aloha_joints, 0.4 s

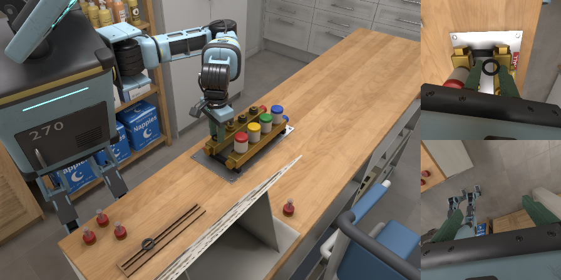R joints 40 132 6 116 -42 92 -157, 307 -394 345, 0 0 -100, 0 -100 0, 110. L joints 117 82 -89 129 -87 93 -46, 361 371 111, 0 0 -100, -100 7 0, 31. Torso joints 440. Base. Camera 989 -93 763, -62 43 -65, 59 80 -3
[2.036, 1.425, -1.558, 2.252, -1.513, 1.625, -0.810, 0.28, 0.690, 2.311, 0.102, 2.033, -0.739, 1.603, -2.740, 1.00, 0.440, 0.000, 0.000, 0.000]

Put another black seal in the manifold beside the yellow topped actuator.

[2.005, 1.684, -1.524, 2.233, -1.523, 1.641, -1.087, 0.01, 0.688, 2.312, 0.103, 2.032, -0.740, 1.602, -2.740, 1.00, 0.440, 0.000, 0.000, 0.000]
